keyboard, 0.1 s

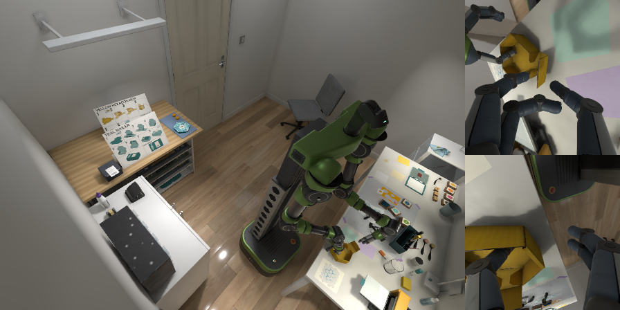R 831 1489 509, 11 94 32, -52 -21 83, 80, tips 0 -49 146, 12 48 147, -12 48 146. L 1035 1419 506, -54 83 -17, 78 56 26, 9, tips 0 20 145, 12 -29 147, -12 18 112. Base. Camera 2278, 7 76 65, 100 -10 0

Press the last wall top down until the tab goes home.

R> x1 L> d4 f7 w2 j2 x1
